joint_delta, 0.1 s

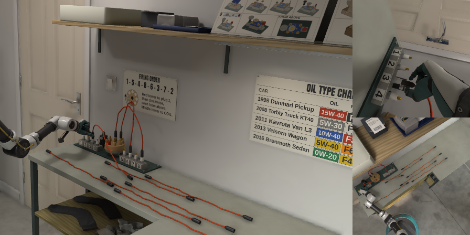R joints 37 -2 73 0 -38 -69, 730 -254 898, 68 -54 -50, 65 75 7, 12, tips 15 27 124, 16 66 125, 6 43 72, -10 40 62, -21 40 58. Torso joints 316. Base. Camera -1100 -1555 1595, 89 37 -25, 40 -91 6

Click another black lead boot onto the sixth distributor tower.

R485489538487477503499t500500500i500500500m500501502r500500502l501500501 B500500500
